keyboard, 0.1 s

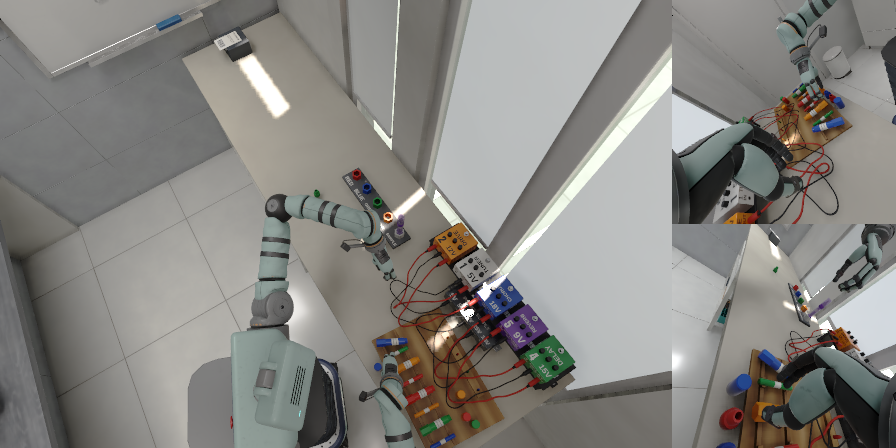R 44 1417 163, 1 100 0, 13 0 99, 35, tips 12 16 104, 18 63 105, 4 63 105. L 38 1288 435, 0 100 0, -61 0 79, 20, tips 12 -23 104, 18 -55 105, 3 -56 105. Base. Camera 1509, -8 90 42, 100 8 0

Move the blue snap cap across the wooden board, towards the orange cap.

R> f4 w3
